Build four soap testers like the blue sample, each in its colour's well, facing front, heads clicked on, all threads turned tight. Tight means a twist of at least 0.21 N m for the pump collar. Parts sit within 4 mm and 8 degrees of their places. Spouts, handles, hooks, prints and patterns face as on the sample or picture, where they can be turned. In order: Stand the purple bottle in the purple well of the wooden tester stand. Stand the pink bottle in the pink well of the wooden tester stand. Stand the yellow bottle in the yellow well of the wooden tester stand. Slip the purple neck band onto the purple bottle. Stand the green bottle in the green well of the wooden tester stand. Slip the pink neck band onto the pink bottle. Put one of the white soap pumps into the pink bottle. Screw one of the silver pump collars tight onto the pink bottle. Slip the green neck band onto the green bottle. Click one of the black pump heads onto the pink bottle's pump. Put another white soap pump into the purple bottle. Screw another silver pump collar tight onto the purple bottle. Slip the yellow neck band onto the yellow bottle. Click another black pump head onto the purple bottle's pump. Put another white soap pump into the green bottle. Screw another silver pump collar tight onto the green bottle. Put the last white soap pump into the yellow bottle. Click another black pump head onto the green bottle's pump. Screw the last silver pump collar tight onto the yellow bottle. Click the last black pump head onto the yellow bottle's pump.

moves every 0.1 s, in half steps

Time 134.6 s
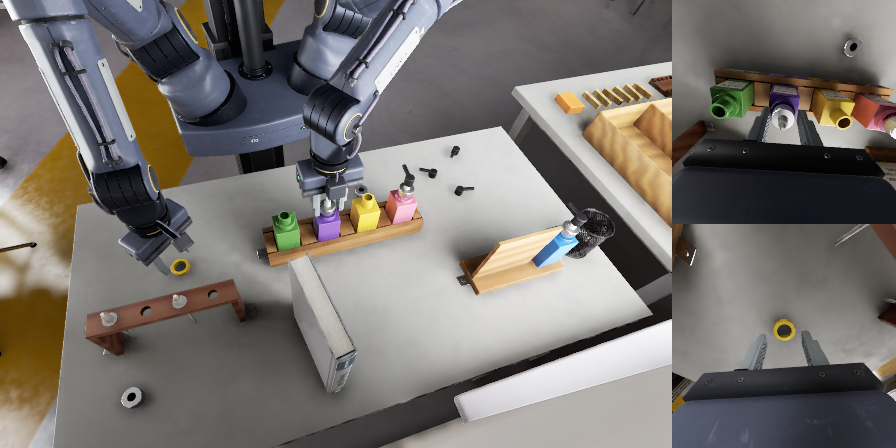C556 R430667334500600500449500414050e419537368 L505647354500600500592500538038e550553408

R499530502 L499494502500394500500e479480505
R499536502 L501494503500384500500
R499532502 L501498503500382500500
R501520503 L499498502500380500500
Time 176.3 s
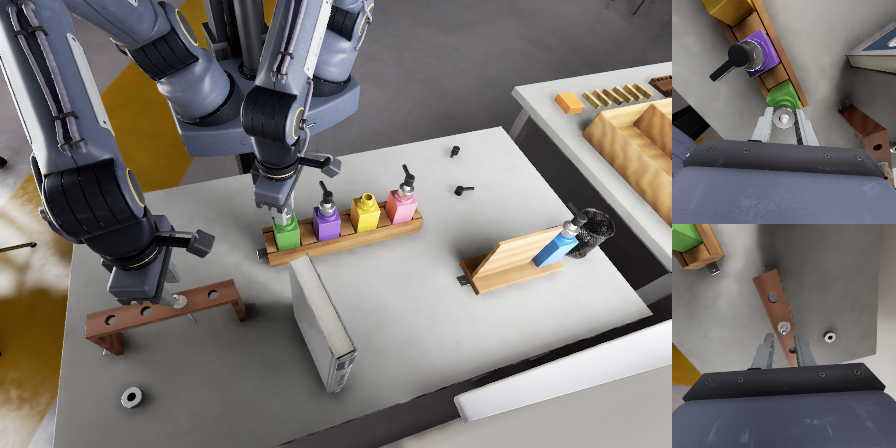C556 R444636305500600500505500400028e415538366 L484644348500600501478501403031e504539409

L501502503500440500500
L501502503498436499500
L501500503498434499500
L501500503500436500500
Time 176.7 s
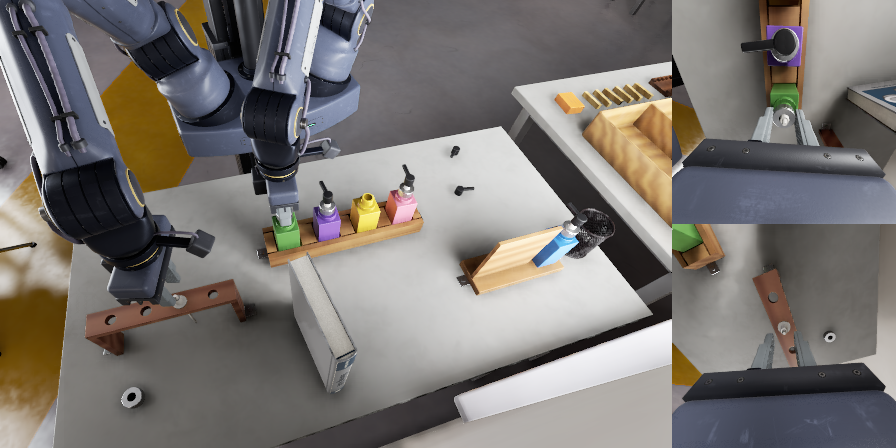C556 R444636305500600500505500400028e415538366 L484644348500600500526500403031e499539410

L501502503500438500500
L501502503500444500500
L501500503500458500500
L502500501500478500500
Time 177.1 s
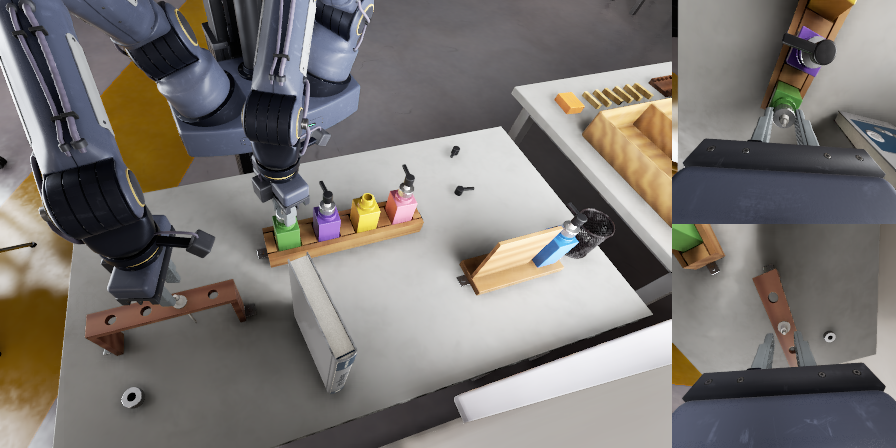C556 R444636305500600500505500400028e415538366 L484645348500600501559500419031e494540411

L501502503
hold
hold
L501500503500500500500
hold
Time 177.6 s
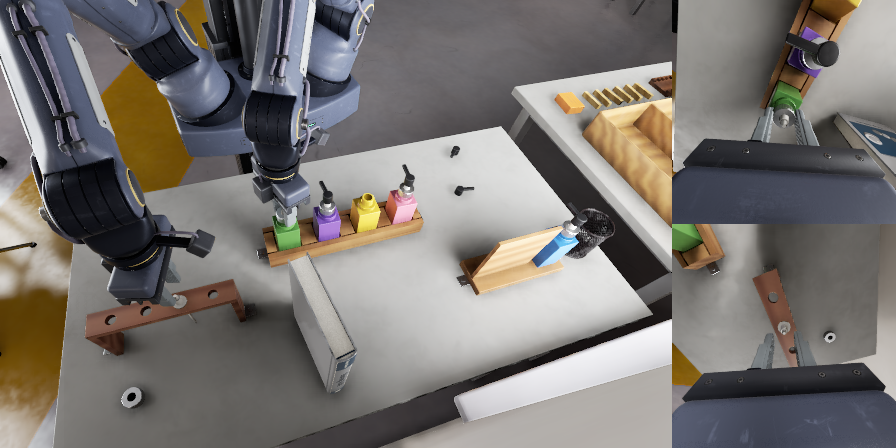C556 R444636305500600500505500400028e415538366 L484645348500600500560500420031e494540411

L501500503500508500500
L501500503500548500500
L501502503500592500500
L501502503500612500500
